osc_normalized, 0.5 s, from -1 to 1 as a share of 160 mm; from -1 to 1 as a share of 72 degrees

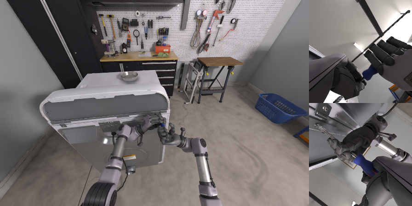R 565 -43 970, 5 29 96, 0 96 -29, 20, tips 6 8 123, 22 44 70, 5 42 70, -11 36 62, -28 40 56. L 638 -57 904, 18 -98 -3, -1 3 -100, 0, tips 14 -47 122, 21 -50 125, 5 -48 124, -11 -48 122, -30 -56 109. Base. Head 0 40. Camera 244 -1 1385, 76 0 -64, 0 -100 0

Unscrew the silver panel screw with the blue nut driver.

[-0.024, -0.283, -0.016, 0.517, -0.065, -0.012, 0.60, 0.000, 0.000, 0.000, -0.004, -0.005, -0.008, 0.000, -0.013, -0.047, -0.001, 0.007, -0.018, 0.006, -0.026, -0.015, 0.000, 0.000, 0.000, 0.000, 0.000, 0.000, 1.00, 0.000, 0.000, 0.000, 0.000, 0.000, 0.000, 0.000, 0.000, 0.000, 0.000, 0.000, 0.000, 0.000, 0.000, 0.000, 0.000, 0.000, 0.000, 0.000, 0.000]
